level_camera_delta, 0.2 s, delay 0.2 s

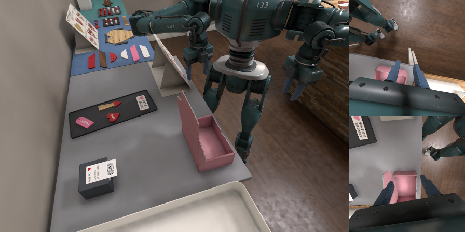R 72 479 715, 0 100 0, 90 0 44, 70. L 388 469 554, -2 100 0, 28 1 -96, 34. Base. Camera 756, -4 71 70, 100 5 0

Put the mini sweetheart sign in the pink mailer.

R501500500 L501500500 B500477532
